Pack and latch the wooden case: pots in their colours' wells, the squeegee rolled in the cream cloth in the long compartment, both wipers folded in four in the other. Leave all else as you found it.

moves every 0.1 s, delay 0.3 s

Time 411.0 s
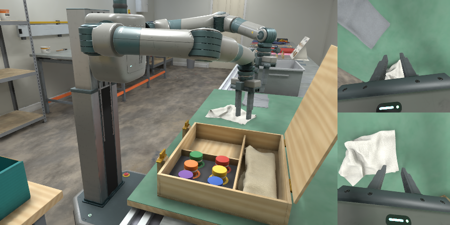C520 R587607519504600494558493419049e529521461 L615586558494600495557499418040e575504632

R498507500 L502500498500496500500
R498506500
R499505499
R499503499
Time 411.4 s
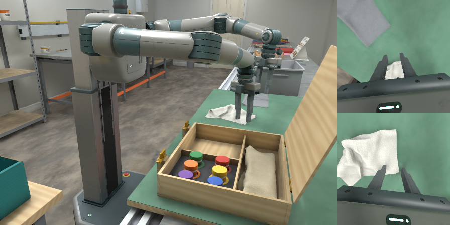C520 R588610519504600495559493419049e529522461 L619587556494600494566500425040e575505630

hold
hold
R498501500
R496500501499499500500
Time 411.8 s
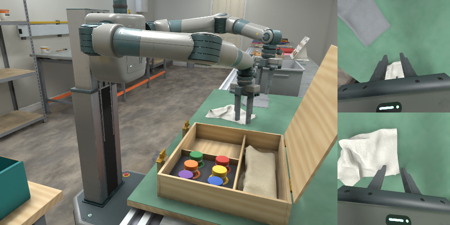C520 R587611519504600495559493419049e529523461 L619587556494600494567500426040e575505630

R494500503499498500500
R493500504
R491500505500497500500
R490500506500497500500
R490501506500496500500
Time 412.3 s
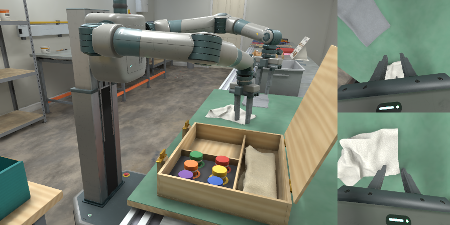C520 R587611520504600494560493420049e530523461 L619587556494600494567500426040e575505630

R491501506
R491500506500497500500
R491500505
R493500504500498500500
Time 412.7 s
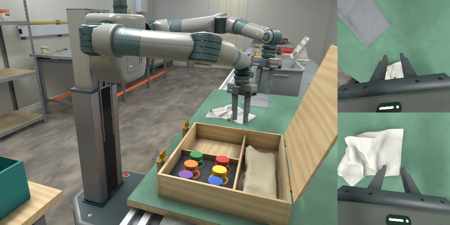C520 R584611522504600494562493422049e530523461 L619587556494600494567500426040e575505630

hold
hold
hold
R498501501501500500500
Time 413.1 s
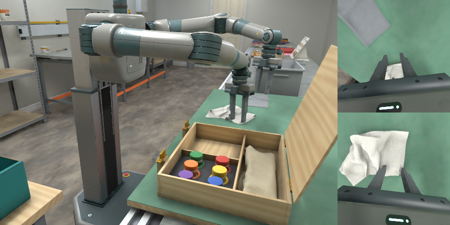C520 R583611523504600495564493423049e529523461 L619587556494600494567500426040e575505630

R498501502502500501500
R498502503503500502500
R498502503503500503500
R498503502503500503500
R498503501503500503500
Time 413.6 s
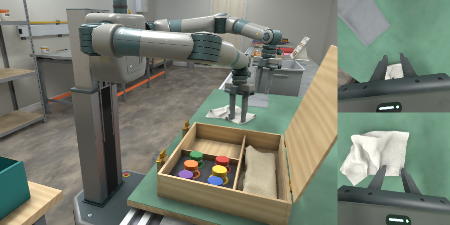C520 R583611523504600496564495423049e529523461 L619587556494600494567500426040e575505630

R498503500503500502500
R498502500
hold
hold
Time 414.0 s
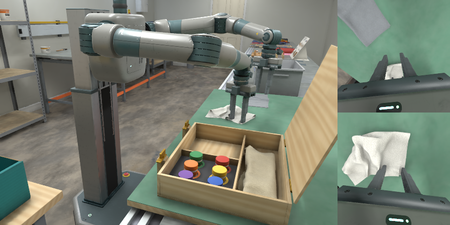C520 R583612524500600499564500423049e529524461 L619587556494600494567500426040e575505630

R498501501500500500492
R497501501
R497501501500500500494
R498501500500500499492
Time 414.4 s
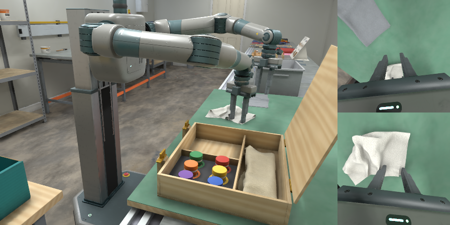C520 R582612524500600500564500423042e529525460 L619587556494600494567500426040e575505630

R498501500500500499494
R498501500500500499492
R498501500
R498501500500500500494
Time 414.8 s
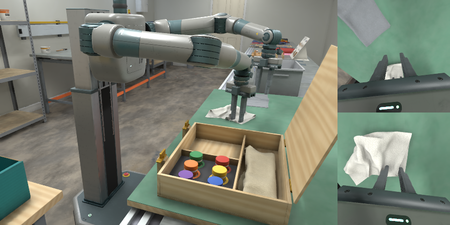C520 R582612525500600500564500423025e529525460 L619587556494600494567500426040e575505630

hold
R498501500499500500495
R497501500
R497501500499500500494
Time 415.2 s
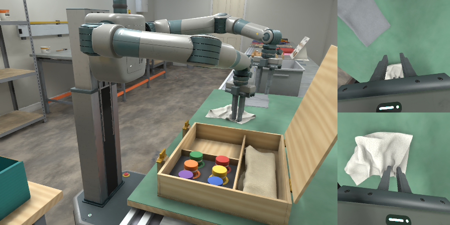C520 R582612525500600501564501424019e529525460 L619587556494600494567500426040e575505630

hold
R497501500500500500495
R497501501
hold
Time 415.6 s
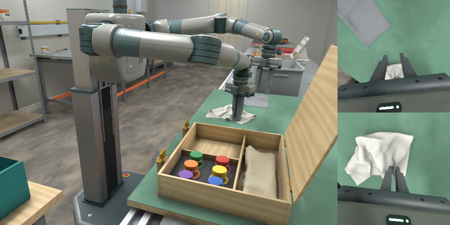C520 R582612525500600500564500424011e529525461 L619587556494600494567500426040e575505630

R497501501
R497501501500500500496
hold
R497500501
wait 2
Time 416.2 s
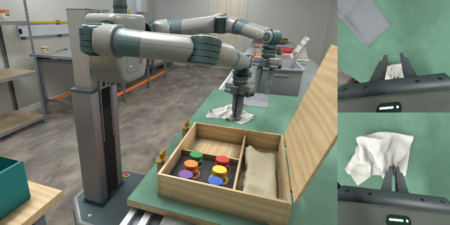C520 R581612526500600500564500423010e529525461 L619587556494600494567500426040e575505630

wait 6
R499500498499500499510
R500500497498500498515
R500500497
R500500497498500498507
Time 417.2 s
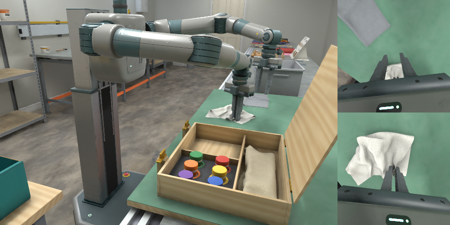C520 R581612526500600500564500423019e529525461 L619587556494600494567500426040e575505630

hold
R500500497499500499509
hold
R500501497500500500509
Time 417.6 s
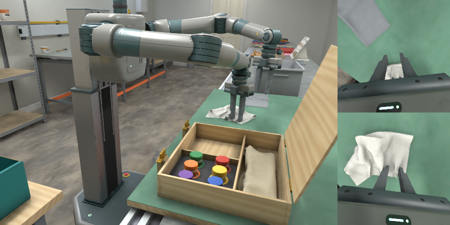C520 R582612525502600498564497424032e529524461 L619587556494600494567500426040e575505630

R500501497
R500501497
R500501497501500501500
R500502498502500502500
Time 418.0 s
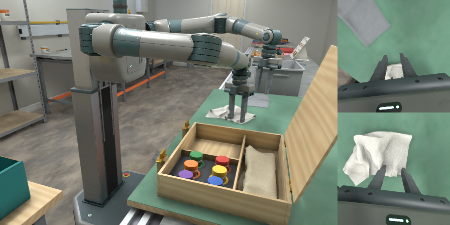C520 R582612525502600498564497424050e529524461 L619587556494600494567500426040e575505630

R500504498503500503500
R499505498504500503500
R499504498503500502497
R499504498502501501509
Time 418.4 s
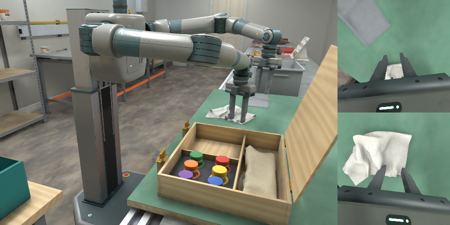C520 R582612524500600500565500424050e529525461 L619587556494600494567500426040e575505630

R499504498501501501490
hold
L499499499
R497504500500500501509
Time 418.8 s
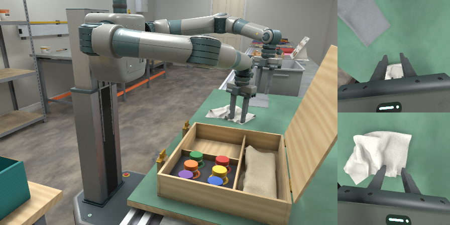C520 R582612524499600502564502423047e529526460 L619587556494600494567500426040e575505630

hold
R498504499500500500500
R499504498
hold
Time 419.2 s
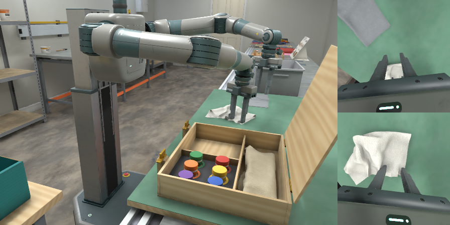C520 R582612524499600502564502423048e529526460 L619587556494600494567500426040e575505630

hold
hold
R498504499501500501493
R497504500
R495504502501500501496
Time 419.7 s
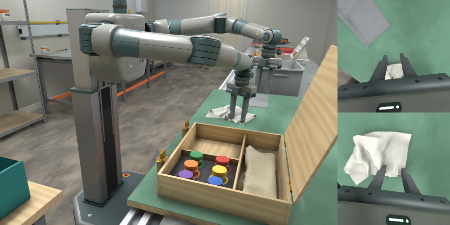C520 R582612524499600502564502423048e529526460 L619587556494600494567500426040e575505629

R495504503501500501492
R494504504
R494504504
R494504504
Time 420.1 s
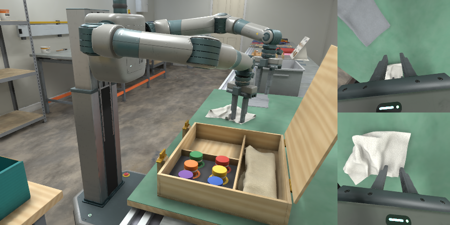C520 R583612524499600502564502423035e529525460 L619587556494600494567500426040e575505629

hold
hold
hold
hold
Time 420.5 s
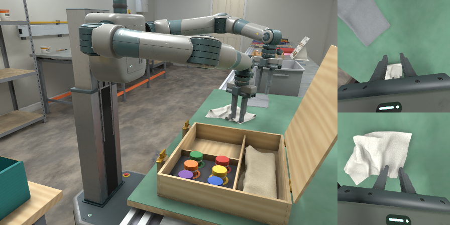C520 R582612524499600502564502423034e529525460 L619587556494600494567500426040e575505630

R495503503501500501492
R494503504
R494503505502500501492
R494503504502500502492
R495503504
